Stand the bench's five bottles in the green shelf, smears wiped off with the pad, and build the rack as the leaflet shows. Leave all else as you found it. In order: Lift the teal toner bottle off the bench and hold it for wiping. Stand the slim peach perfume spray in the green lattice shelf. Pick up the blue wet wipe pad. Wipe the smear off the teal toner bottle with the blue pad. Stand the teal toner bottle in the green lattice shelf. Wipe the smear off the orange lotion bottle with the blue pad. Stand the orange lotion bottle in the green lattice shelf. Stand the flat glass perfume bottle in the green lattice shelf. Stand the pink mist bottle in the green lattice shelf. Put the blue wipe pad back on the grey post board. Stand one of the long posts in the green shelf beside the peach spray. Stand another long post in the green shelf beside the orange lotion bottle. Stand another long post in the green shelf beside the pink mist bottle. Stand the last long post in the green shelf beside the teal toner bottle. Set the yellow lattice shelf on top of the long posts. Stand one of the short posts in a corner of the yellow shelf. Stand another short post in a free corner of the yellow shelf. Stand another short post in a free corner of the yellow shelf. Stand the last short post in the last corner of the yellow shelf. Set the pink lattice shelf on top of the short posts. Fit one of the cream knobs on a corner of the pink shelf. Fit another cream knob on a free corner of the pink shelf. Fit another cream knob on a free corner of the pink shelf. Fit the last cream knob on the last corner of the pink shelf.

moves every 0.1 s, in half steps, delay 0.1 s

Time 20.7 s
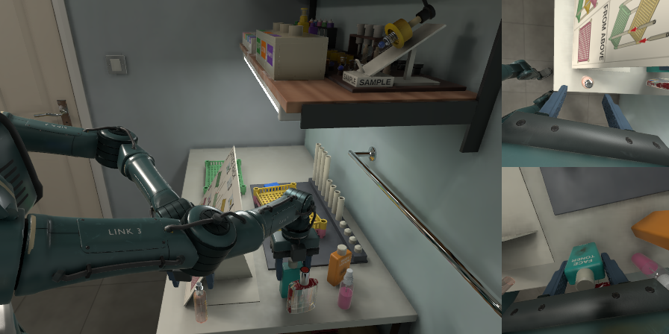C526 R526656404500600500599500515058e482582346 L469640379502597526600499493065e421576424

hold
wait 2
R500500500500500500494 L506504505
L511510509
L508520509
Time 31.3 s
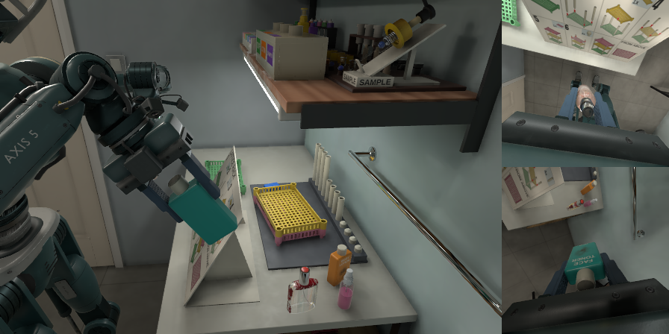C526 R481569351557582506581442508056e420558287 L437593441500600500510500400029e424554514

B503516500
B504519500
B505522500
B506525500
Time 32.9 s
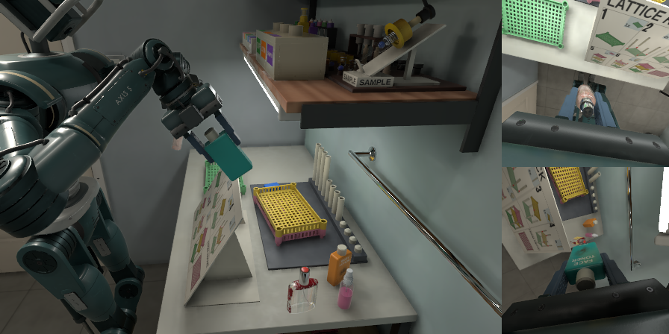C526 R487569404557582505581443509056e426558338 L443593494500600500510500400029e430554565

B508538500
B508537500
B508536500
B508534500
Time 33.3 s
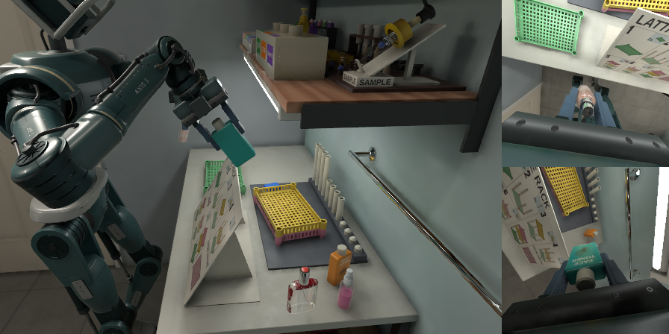C526 R489569422557582505581442509056e428558358 L445593513500600500510500400029e432554585

B507532500
B507530500
B506527500
B505525500
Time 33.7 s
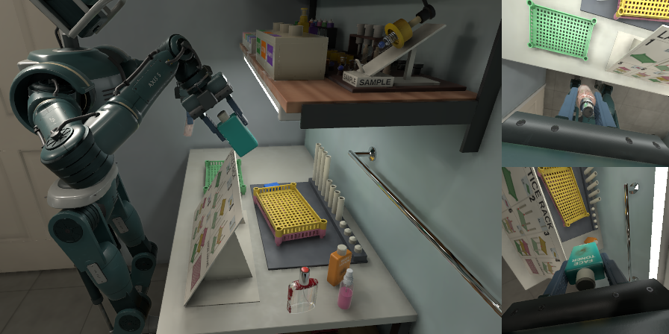C526 R490569434557582505581442509056e430558369 L447593525500600500510500400029e433554596

B505522500
B504519500
R500500500 B503515500
B503512500
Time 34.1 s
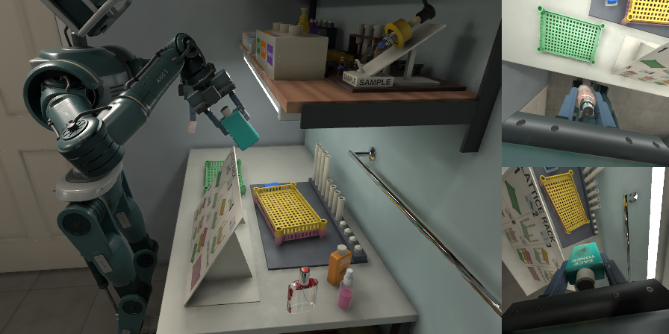C526 R491569444557582505581443509056e431558380 L448593535500600500510500400029e434554607

B502509500
B501505500
hold
hold
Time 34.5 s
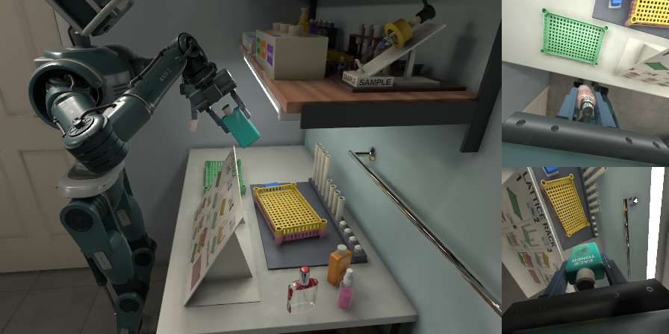C526 R492569447557582505581443509056e431558383 L448593537500600500510500400029e435554610

hold
hold
L502504504500498500500
L506526521502486496500
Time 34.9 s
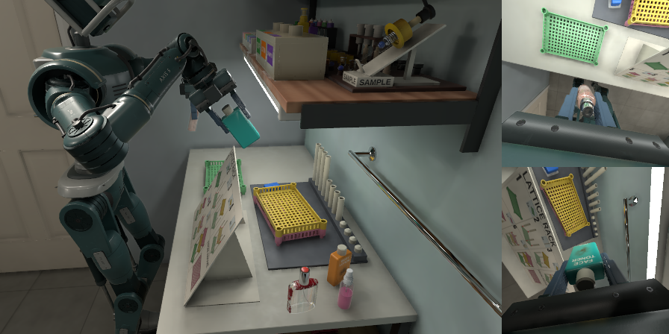C526 R492569447557582505581443509056e431558383 L448594537500600500510500401029e435554610

L510552537505472494500
L511564547505466492500
L513566550505464492500
L513566548505464492500
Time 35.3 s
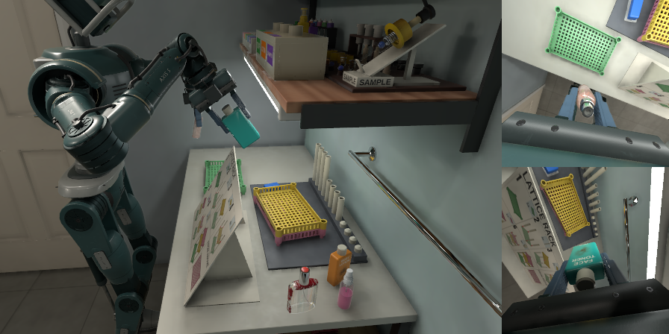C526 R492569447557582505581443509056e431558383 L450604545504600503529502404029e430559615

L513564548507466493500
L513564548507466493500
L513564550505466490500
L513564550505466490500
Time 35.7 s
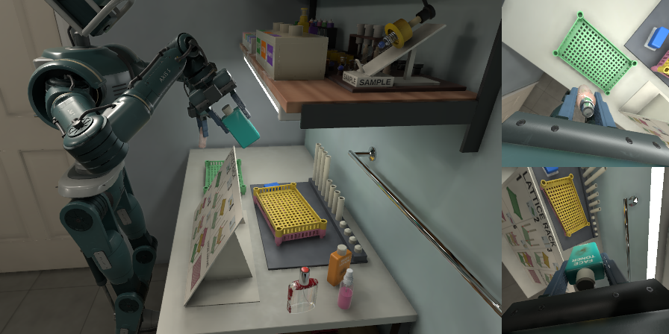C526 R492569447557582505581443509056e431558383 L453618555508599509553504415029e423564620

L511564547505466492500
L511564547505464492500
L511564547505464492500
L513562550507466493500e481516508
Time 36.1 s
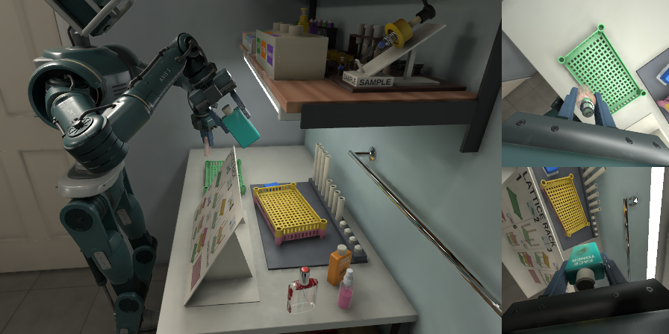C526 R492569447557582505581443509056e431558383 L456634567511598516576502435029e415571624

L511562547507466493500e485514505
L510556541505470492500
L506548535503474494500
L505534527503482494500
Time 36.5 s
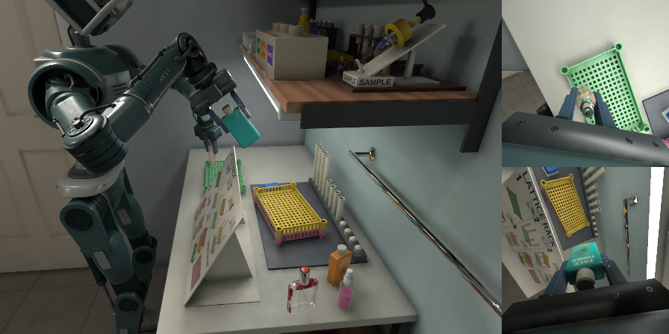C526 R492569447557582505581442509056e431558383 L458645575511597521588500452029e413573625

L504520517502488496500
L501510508
L502502502
hold
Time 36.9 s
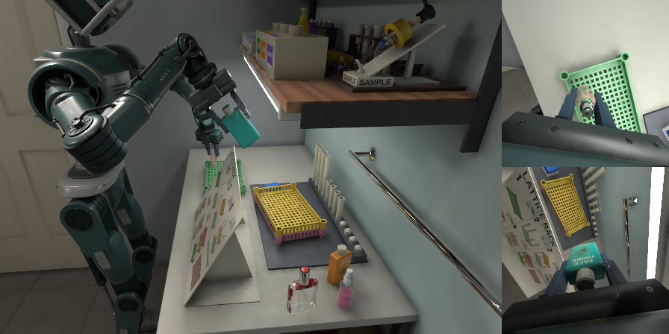C526 R492569447557582505581443509056e431558383 L459649578511597523591499459029e411575625

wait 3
L500504500
L500508498
L500512498
L500512498
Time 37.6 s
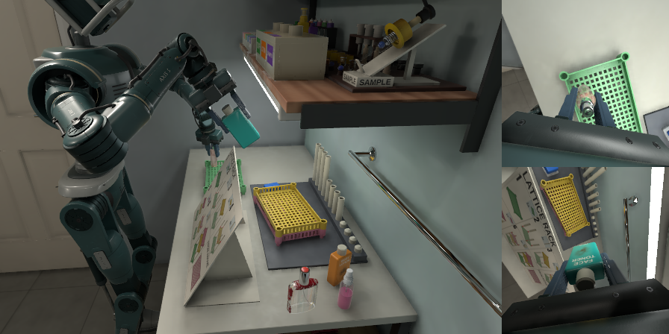C526 R492569447557582505581443509056e431558383 L459650578512597523591499458029e411576625

L500512500
L500510500
L502510500
L502510498
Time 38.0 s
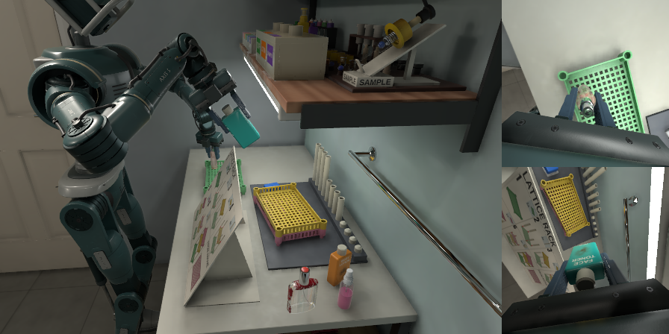C526 R492569447557582505581443509056e431558383 L459653578511597523591499458029e412577624

L502512498500500498500
L500512498
L500512500
L500500500
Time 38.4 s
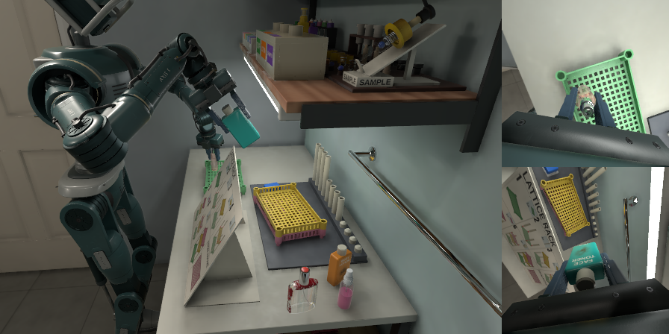C526 R492569447557582505581442509056e431558383 L460655578512596524591499458029e412578623

hold
hold
hold
hold
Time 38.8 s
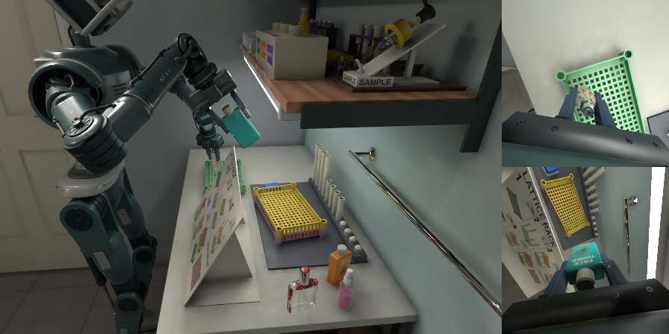C526 R492569447557582505581443509056e431558383 L460655578512596523591499458029e412578624

hold
L498500500500500502524
hold
L500500498502500500500
hold
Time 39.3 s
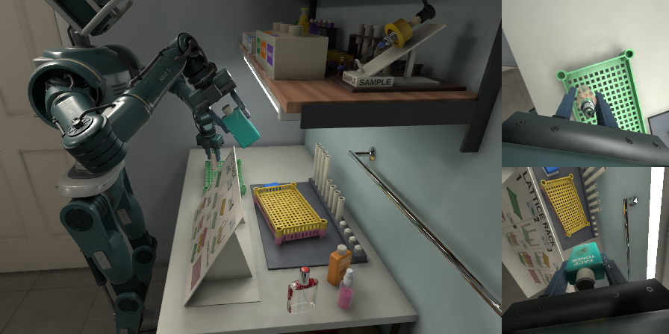C526 R492569447557582505581442509056e431558383 L459655578511597523591499459039e412578624

hold
hold
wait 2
L498486498
L497468494
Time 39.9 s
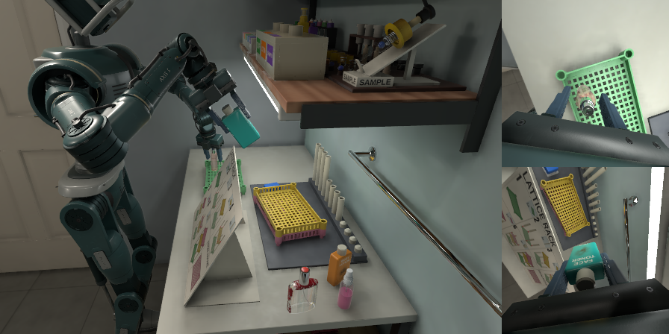C526 R492569447557582505581443509056e431558383 L459655577512596524591500458053e412578623

L495446489
L495432487
L494426485
L498430482500502500505
